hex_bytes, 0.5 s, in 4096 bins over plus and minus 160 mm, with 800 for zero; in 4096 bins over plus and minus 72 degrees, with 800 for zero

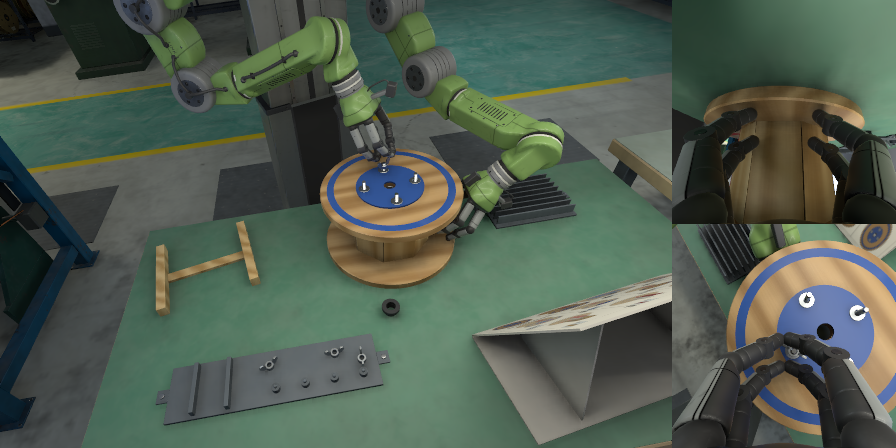R 62 459 704, 41 90 -16, -35 -1 -94, 0, tips 18 -6 146, 18 7 146, -18 7 146, -18 -6 146. L 191 616 641, -69 72 -2, 4 1 -100, 61, tips 18 39 146, 18 -38 147, -18 -38 147, -18 38 147. Base. Camera 660, -6 68 73, 100 9 0

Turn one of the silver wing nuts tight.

99A81D8C5800800800FF28007EE7FE8008187FC80080D7FA8007E97FF8008008008008008008287FB7F2809800800800800800800800800800800800800
